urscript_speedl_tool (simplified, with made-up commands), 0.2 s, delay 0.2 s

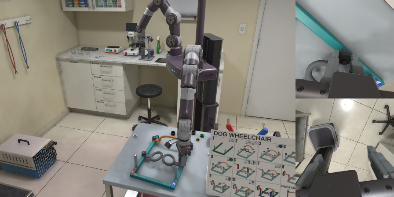R -65 563 1968, 0 100 0, -22 0 97, 94. L 160 851 970, -1 100 0, 18 0 -98, 26. Base. Camera 898, -1 44 90, 100 2 0

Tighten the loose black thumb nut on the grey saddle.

right: speedl(in_tool([0.000, 0.000, 0.000, 0.00, 0.00, 0.00]), a=5)
right: rq_move(0)
left: speedl(in_tool([-0.002, -0.001, 0.001, 0.03, 0.00, 2.23]), a=5)
left: rq_move(255)
set_base([0.000, 0.000, 0.00])
